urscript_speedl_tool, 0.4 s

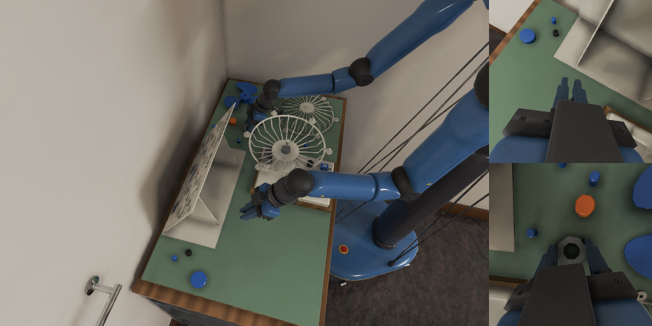R 21 967 853, -37 93 0, -1 0 100, 54. L 4 859 398, -64 76 -5, -8 0 100, 12. Base. Camera 1806, 0 82 57, 100 0 0

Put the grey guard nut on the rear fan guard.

speedl(in_tool([0.041, -0.017, -0.119, 0.02, -0.02, -0.04]), a=5) # right
rq_move(135) # right
speedl(in_tool([0.000, 0.000, 0.000, 0.00, 0.00, 0.00]), a=5) # left
rq_move(222) # left
set_base([0.000, 0.000, 0.000])
